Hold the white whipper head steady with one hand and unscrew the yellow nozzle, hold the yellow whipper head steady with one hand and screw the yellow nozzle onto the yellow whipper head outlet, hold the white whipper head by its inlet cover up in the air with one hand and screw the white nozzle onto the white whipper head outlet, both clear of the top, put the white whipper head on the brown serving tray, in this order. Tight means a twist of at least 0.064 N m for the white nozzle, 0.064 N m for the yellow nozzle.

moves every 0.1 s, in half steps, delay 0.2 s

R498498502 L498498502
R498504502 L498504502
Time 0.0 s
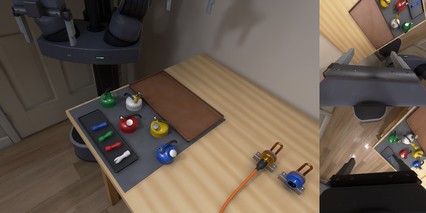C544 R429577385500600500600500499110e372505438 L526556410500600500400500500110e506497485

R498518502e500518500 L498516502e500518500
R498534502e500536500 L499532504e500536500
R499546504e500546500 L499546504e500546500
R499552504e500546498 L498552502e500544500
R500548502e500544498 L498548502e500542500
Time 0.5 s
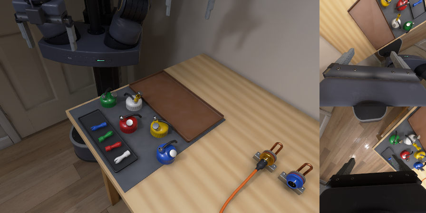C544 R429582385500600500600500499110e372509437 L526561410500600500400500500110e506501485

R498542502e500544498 L498542502e500542500
R498538502e500542500 L498538502e500542500
R498536502e500544502 L497536503e500544500
R500524502e500538502 L499524504e500540500
L500508502
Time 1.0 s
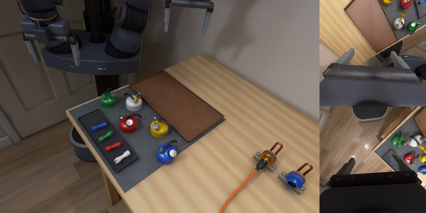C544 R429595385500600500600500499110e372520437 L526573410500600500400500501110e506512485

hold
R498500502
hold
hold
L494506501498500502460
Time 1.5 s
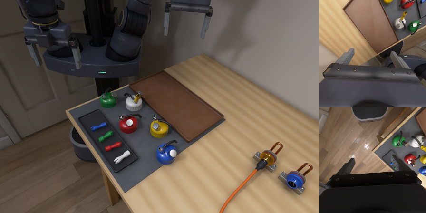C544 R429597385500600500600500499110e372525437 L526575410500600500400500500110e506517485

L486516497495502505460
L472536489487504511460
L457558482478508517500
L448572478470510524460
L442578474468510525460
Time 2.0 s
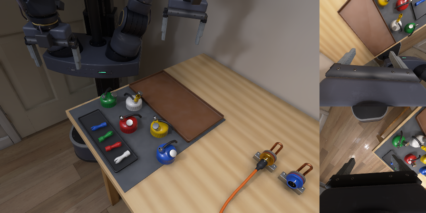C544 R429597385500600500600500499110e372525437 L522581408494600494400494503095e505517486

L439580472468508525460
L437582471468510525473
L437582471465510527500
L440578474464510525500
L446572477466508521500
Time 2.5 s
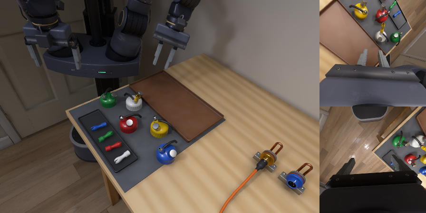C544 R429597385500600500600500499110e372525437 L507603400470590468405474517032e505517488

L453564479471506518500
L468544487478504514500
L483522494488502508500
L492508498
L496502501498500500500
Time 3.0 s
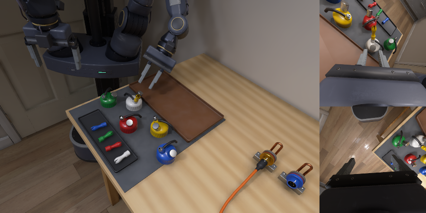C544 R429597385500600500600500499110e372525437 L496619395454574451411464530032e508518476

hold
hold
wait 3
L497496503
hold
hold
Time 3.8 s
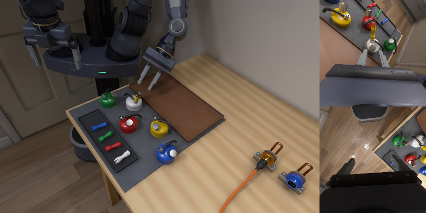C544 R429597385500600500600500499110e372525437 L495619394454573450411465530032e509518475

hold
L497504497
L494508492
L491514488
L487518487
L485522486
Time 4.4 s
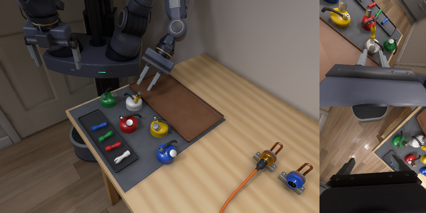C544 R429597385500600500600500499110e372525437 L494620394454573450411465530032e509519474

L485522486
L486518489
L489510493
L494504499
hold
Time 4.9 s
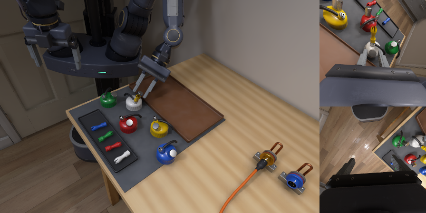C544 R429597385500600500600500499110e372525437 L491626390454573450411465530032e511521466

hold
L500498502500500502468
hold
hold
hold
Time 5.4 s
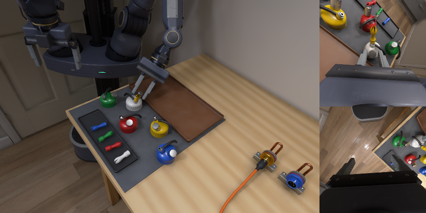C544 R429597385500600500600500499110e372525437 L490626389453573450412464530032e511521465

hold
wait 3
L498492502
L498488502
L500482502500502500500
L500480500500506500500
